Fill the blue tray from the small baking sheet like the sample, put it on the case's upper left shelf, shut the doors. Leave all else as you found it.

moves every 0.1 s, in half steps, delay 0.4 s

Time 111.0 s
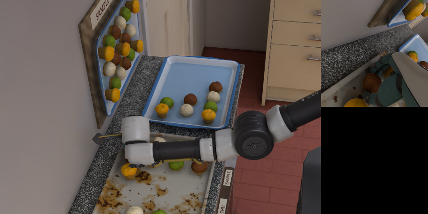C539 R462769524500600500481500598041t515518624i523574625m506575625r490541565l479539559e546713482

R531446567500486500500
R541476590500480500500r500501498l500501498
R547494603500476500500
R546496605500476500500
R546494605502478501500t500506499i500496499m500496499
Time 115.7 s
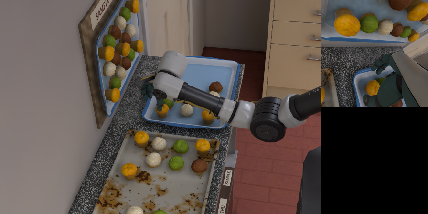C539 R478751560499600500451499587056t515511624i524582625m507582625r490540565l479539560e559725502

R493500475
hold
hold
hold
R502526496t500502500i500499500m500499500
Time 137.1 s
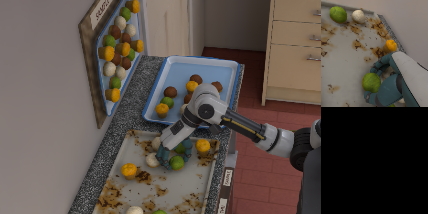C539 R496768515500600500407500464041t515519624i524575625m506575625r490540564l479539558e587744497

R540462588500510500500r499501498l500501499
R545488602500512500500t500506499i499496500m500497499l500501499
R546496609500514500500
R547496608500514500500
R546498605500512500500
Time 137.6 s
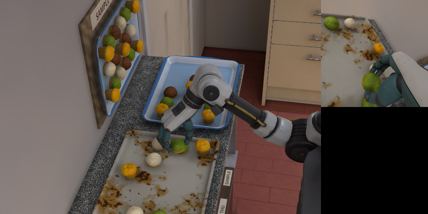C539 R500752524500600500405500468039t515520624i524573625m506573625r491540561l479539555e589740512

R544498604500512500500
R545496607500514500500
R546496609500514500500
R547496608500514500500
R546498605502512501500
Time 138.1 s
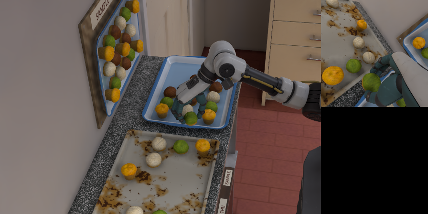C539 R512752554500600500402500480037t515520624i523572625m507573625r490541559l479540554e608727538

R545496607502514501500
R543496606500514500500
R543496606500514500500
R546498609502514501500
R546500605502514501500
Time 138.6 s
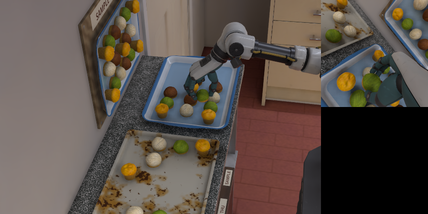C539 R522752579500600500401500490037t515521624i523572625m507572625r490541559l479540554e620709553

R544508600502512501500
R537520589
R526524558
R512512524
hold
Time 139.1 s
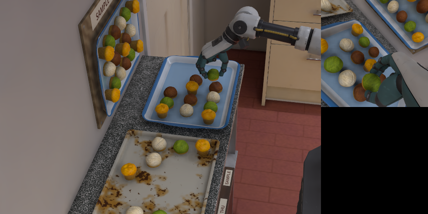C539 R533753607499600500400500502037t515521624i523572625m507572625r490541559l479540554e618702557

hold
hold
hold
hold
hold
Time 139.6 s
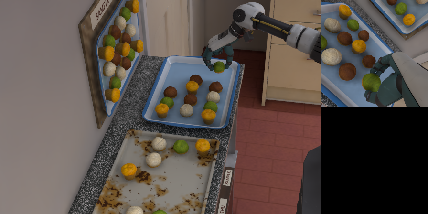C539 R537757618499600500400499504037t515521624i523572625m507572625r490541559l479540554e611704556

R500498496
hold
R502496494
hold
hold
R501522498
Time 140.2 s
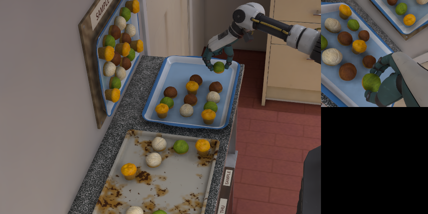C539 R537757618499600500400499504037t515521624i523572625m507572625r490541559l479540554e611704556

R501548498498500499500
R500560496
R499548497
R502526496
R502508496
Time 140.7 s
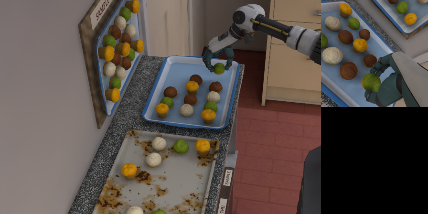C539 R538762618500600500400500504037t515521624i523572625m507572625r490541559l479540554e609706555

hold
hold
R502496494t500504500i500498500r500501499
R502494496t500501500i500499500m500499500r500501500
R502492496t500499500i500501500m500501500r500499500
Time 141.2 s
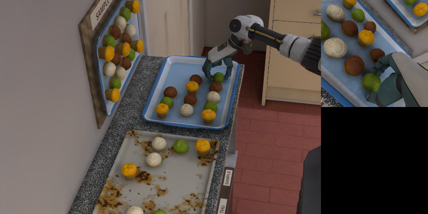C539 R537769618500600499400500504036t515521624i523572625m507572625r490541559l479540554e604708553

R502486496t500497500i500503500m500503500r500499500
R502464494t500495500i500505500m500505500
R501436492t500492500i500509500m500508500r500500502l500500502
R498416478502498501500i500507500r500500504l501498503
R492416456502496501500m500504500r500500504
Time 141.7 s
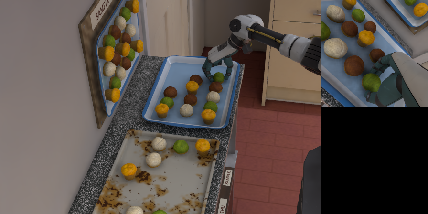C539 R537768618500600499400500504039t514519624i523574626m507574625r490540559l479540554e605708553

R485440425500490500500r500501503l501499502
R480470401498486499500r500500502l500500502
R476490389498484499500t501500500r500500502
R475496386500484500500r500500502
R474496388499484502500l500501501
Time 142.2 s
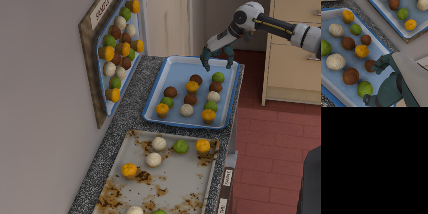C539 R536752610500600500400500501055t514512624i523582626m507582625r490540564l479538557e619701557

R475496391497484501500
R475496391498486499500
R474498388500486500500
R474498388500486500500
R475498391500484500500
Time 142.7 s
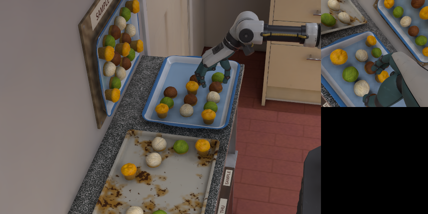C539 R530751583500600500401500487056t515511624i523582626m507582625r490540566l478539559e627697558

R474496390500484500500
R472496387500484500500
R472498389498484499500
R475500393500484500500
R476502400
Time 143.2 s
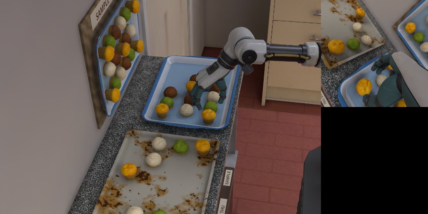C539 R524751555500600500403500474056t515511624i523582626m507582625r490540566l478539559e624713550

R480506412500496500500
R488504445
hold
R501498498
hold
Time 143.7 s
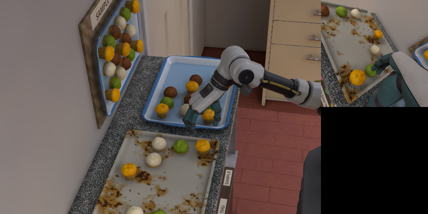C539 R517751530500600500406500465056t515511624i523582626m507582625r490540566l478539559e610736528

hold
R500496496
R500502496t500501500
R499526497t500506500i500498500m500498500r500500499l500500499
R499554497t500501500i501500500m499500500r500499500l501500500
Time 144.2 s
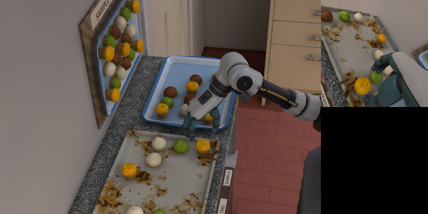C539 R517752528500600500406500465056t515512624i523582626m507582625r490540566l478539559e609738524

R499564497i500499500m500499500
R499552497l500500501
R501530498
Rr500501500
hold
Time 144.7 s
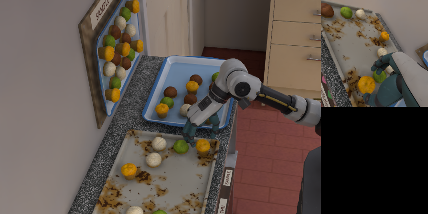C539 R517761527500600500406500465053t515514624i524581626m506581625r490540566l479539559e610741520

hold
R499498497
Rt500505500i500495500m500495500
hold
Rt500505500i500495500m500495500
Rt500504500i500495500m500495500
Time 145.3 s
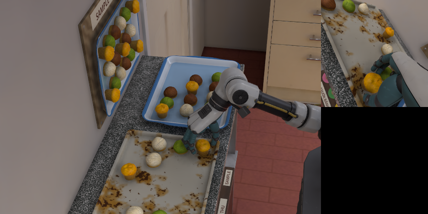C539 R517765527500600500406500465053t515513624i523581626m507581625r490540566l478539560e611742518

Rt500504500i500494500m500495500
Rt500499500i500494500m500501500
Rt500501500i500499500m500499500
Rt500506499i500499499m500497499r500500499l501500499
R501492498r500500497l501500497
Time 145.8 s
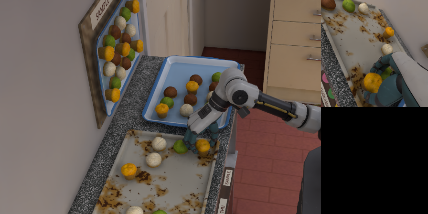C539 R517765527500600500406500465041t515518624i523573626m507574625r490540566l478539560e611742518

R501466498i500498500
R502436501r500500497l500500497
R504418517500502500500t500504500r500500497
R509420541500508500500r500501498l500501498
R516446571500518500500
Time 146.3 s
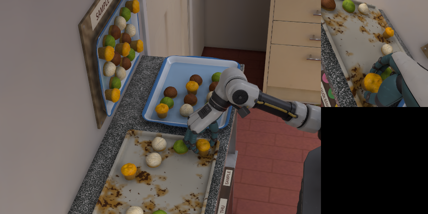C539 R517763527500600500406500465039t515519624i524572625m507573625r490540564l479539557e611741519

R524476596500526500500t500505499i500497499m500497500r500501499
R527496608498528499500
R528498611500528500500t501506499
R526496610500528500500m500497499
R526496610500526500500i499497500r499500499l500500499
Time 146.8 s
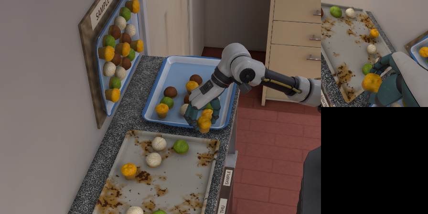C539 R520749541500600500403500475038t515519624i524571626m507573625r490541561l479540555e617727539

R526496612500528500500
R527498615502528501500
R526498612502528501500
R528498613502528501500r500501499
R528498613500528500500
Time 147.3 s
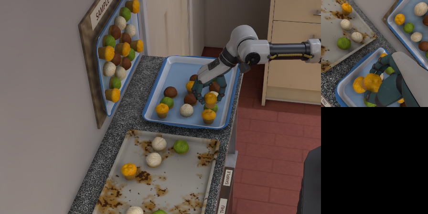C539 R527749572500600499400500502037t516520624i523571626m507572625r490541560l478541554e630700556

R528498611500526500500
R526496610503528499500
R526498610503528499500
R526500606503528499500
R524504596500526500500
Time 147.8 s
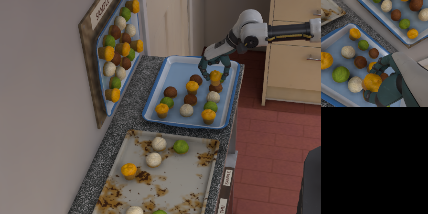C539 R533749599499600499403500523036t516520624i523570626m507572625r490542559l478540554e629692559

R523514587501518498500
R519524575
R509520542503500499500
R502508512
hold
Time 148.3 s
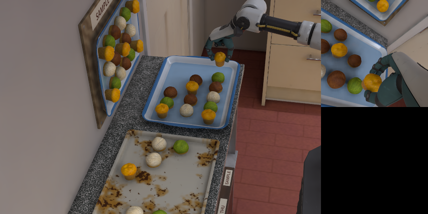C539 R540750625500600499410500544036t516521624i523570626m507572625r490542559l478540554e617702557

hold
Rt499505499i500497499m499497499
hold
R502500496
R502522496
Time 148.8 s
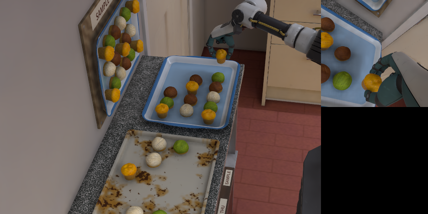C539 R541753631500600500410500544035t516521624i523570626m507572625r490542559l478540554e609703556

R500546496
R498556495
R498548495
R500526496
hold
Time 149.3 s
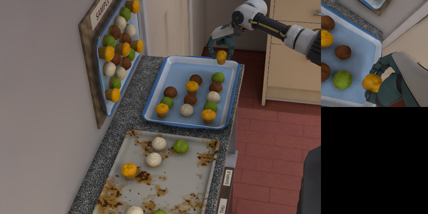C539 R541758631500600500410500544035t515521624i523570625m506571625r490542559l478540554e607705555

R504496495
hold
hold
R502496496t500502500i500499500m500499500
R502494496t500499500i500500501m500499500
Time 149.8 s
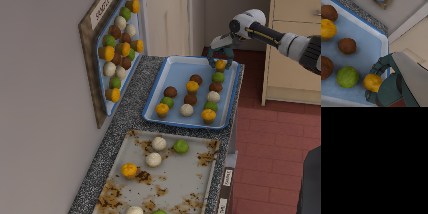C539 R540765631500600500410500544034t515521624i523570625m506571624r490542559l478540554e604707553

R502492496t500498500i500502500m500502500
R502486496t500496500i500504500m500504500
R502458496t500491500i500511500m500510500r500500502l500500501
R499432491i500510500l501499503
R486426464500496500500t500496501l501498503
R470440430500490500500r500500502l501499503
R458464403500484500500i500501500r500500502l500500502
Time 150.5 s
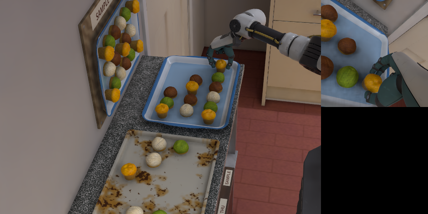C539 R540764631500600500410500544041t515517624i524573625m506574625r490542559l478540554e605706554

R451484392500482500500r500500502l500500502
R448496388497482501500m500501501r500500502l500500502
R446498388497482501500
R446498389499482502500r500499501
R446498388500482500500r500499501
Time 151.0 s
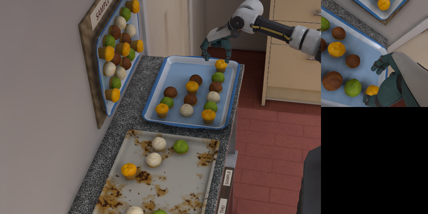C539 R534751617500600501407500537055t514512625i524582625m506582625r490542563l479539558e617705555

R446496388500482500500
R446494388500482500500r500499501
R448496390498482499500
R448496390498482499500
R446498389500482500500
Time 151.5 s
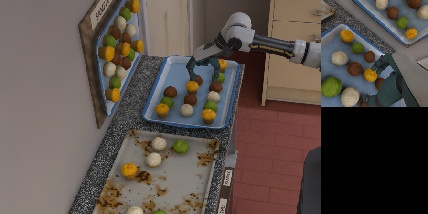C539 R521751590500600500402500522056t514512625i524582625m506583626r490541565l478539560e615715549

R446498389500484500500
R448496390500484500500
R448496388500482500500
R448496388500482500500
R446496388500482500500
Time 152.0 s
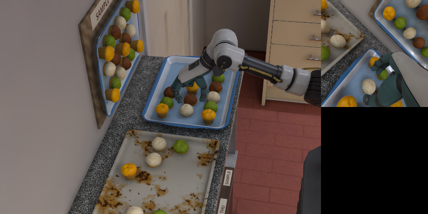C539 R507751562500600500400500507056t514512625i524582625m506583626r490540566l478539560e600730533

R448496390500482500500
R449496391500482500500
R449496391500480500500
R451498393500480500500
R454502401
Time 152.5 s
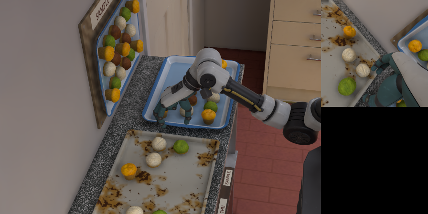C539 R494751535500600500400500492056t514512625i524582625m506583626r490540566l479539560e581738508

R458506412499494502500
R476504443
R491500475500500500500
hold
hold
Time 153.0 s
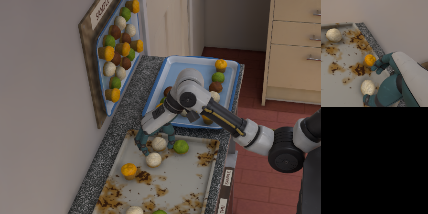C539 R481751509500600500402500478056t514512625i524582625m506583626r490540566l479539560e568736484

hold
hold
B500499500
B500494504
B499483509
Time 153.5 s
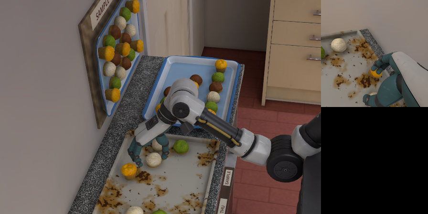C539 R479752504500600500402500478056t514512625i524582625m506583626r490540566l479539560e567735482

B499471516
R505498509 B498461521
B498454525
B498452526
B499454525
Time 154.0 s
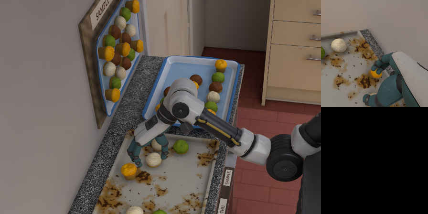C539 R479752505500600500403500475056t514512625i524582625m506583626r490540566l479539560e568735487

B499460522
B499468517
B499479512
hold
hold
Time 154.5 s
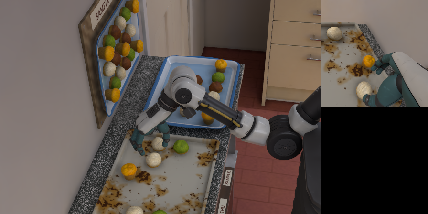C539 R480752519500600499406500467056t514512625i524582625m506583626r490540566l479539560e570735506

hold
hold
hold
hold
hold
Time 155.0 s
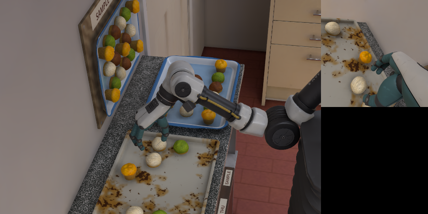C539 R479752520500600500406500465056t514512625i524582625m506583626r490540566l479539560e570735510

hold
hold
R499520491m500499500
R498544488t501504499i500497500m500497499r500500499l500500499
R501562492t501499500i500499500m500499500r500500501l501500500
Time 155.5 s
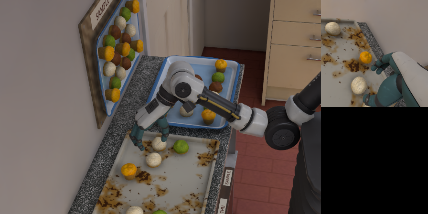C539 R480752521500600499406500465056t514512625i524582625m506583626r490540566l479539560e570735511

R502560494t500500499
R501552498t500499500r500500501
R501540498
R501522498m500499500
hold
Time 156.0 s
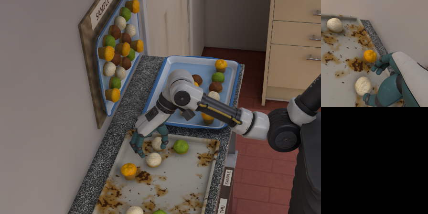C539 R479763519500600500406500465054t515513624i524581625m506581626r490540566l479539560e573737510

hold
hold
Rt500505500i500495500m500494500
hold
Rt500505500i500495500m500494500
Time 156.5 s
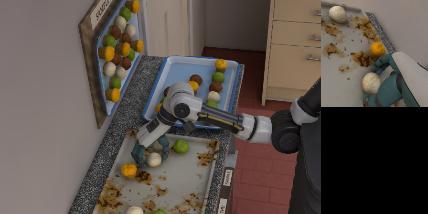C539 R479769519500600500406500465053t515513624i524581625m506581626r490540567l479539560e575738510

Rt499500500i500495500
Rt500499500i500495500m500500499
Rt500501500i500499500m500498499
Rt501507499i500499499m500497499r500500498l500500499
Rt501509499m500496499r500500497l500500497
R503480499t501507499r500500497
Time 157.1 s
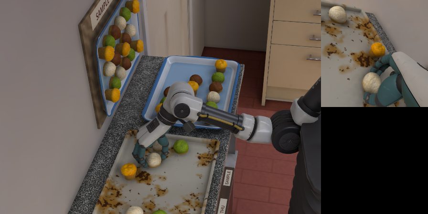C539 R479769519500600500406500465044t515515625i524574626m506575626r490540567l479539560e575738510

R503450499i500498500r500500497l500500497
R503424510r500500497
R507414531502502501500t500505500i500497500l500501498
R514432562502504501500
R520462590500506500500r500501498l500501498
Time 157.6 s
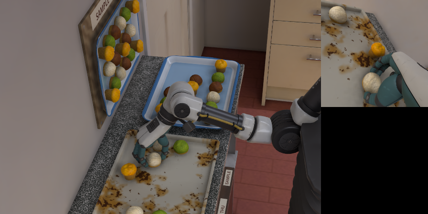C539 R479765519500600500406500465042t516517624i524574625m506574625r490540563l479539557e574738510

R525486609498506499500
R525496614498506499500t500506499m500496500r500501499
R524496611500506500500
R523496609502506501500
R525496609500506500500
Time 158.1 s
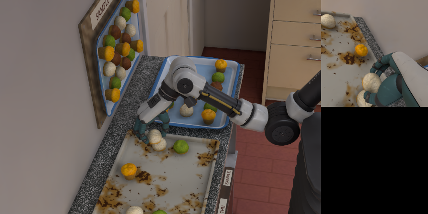C539 R482752533500600500405500468041t516518625i524573625m506573625r490540560l478540554e573737526

R525496609500506500500
R524496611500506500500
R524496611502506501500
R524496611500508500500
R524496611500508500500
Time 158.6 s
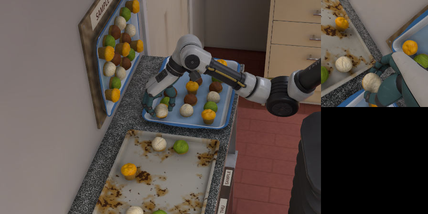C539 R487752562500600500404500473039t516519624i524573625m506573625r490541559l478540553e581733552

R522496610502506501500
R522500610502506501500
R522508604502506501500i499497500m500496499r500501499
R521520591
R516520562
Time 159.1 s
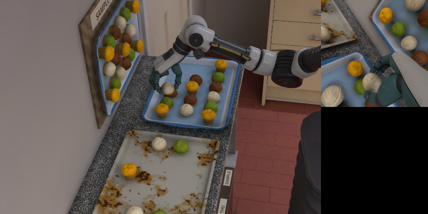C539 R493752591500600500402500478039t516519624i524573625m506572625r490541559l478540553e587723571

R509512530
hold
R502496496500500500500
hold
Rt499506499
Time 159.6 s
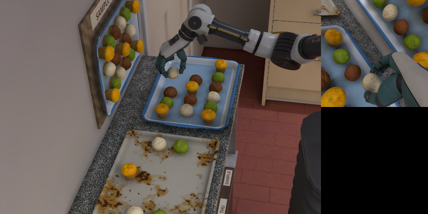C539 R497756613500600500402500481038t516519624i523572625m506572625r490542559l478540553e587716577

R502500496
R502522496
R500548496
R500558496
R500548496
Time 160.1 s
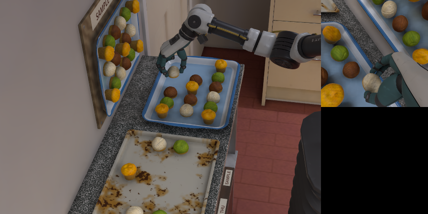C539 R497757613500600500402500481038t515519624i523572625m506572625r490542559l478540553e587716576

R501526498
hold
hold
R503496497
hold
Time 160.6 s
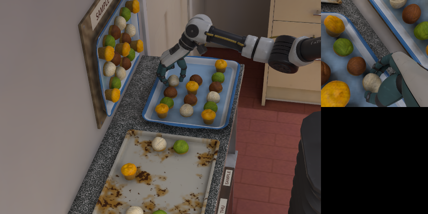C539 R496768613500600500402500481037t515519624i523572625m506572625r490542559l478540553e584718573

hold
hold
R503496499
hold
hold
